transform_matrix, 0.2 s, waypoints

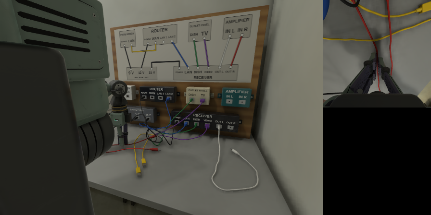R 581 167 814, 0 0 -100, -96 -27 0, 4. Base. Camera 80 -220 1130, 90 35 -25, 35 -94 -2
matrix: 0.272 -0.962 -0.001 0.581 -0.962 -0.272 0.003 0.167 -0.003 0.000 -1.000 0.814; gripper: 0.004
base: 0.000 0.000 0.000

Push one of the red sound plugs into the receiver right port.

matrix: 0.255 -0.967 -0.001 0.575 -0.967 -0.255 0.003 0.195 -0.003 0.000 -1.000 0.837; gripper: 0.006
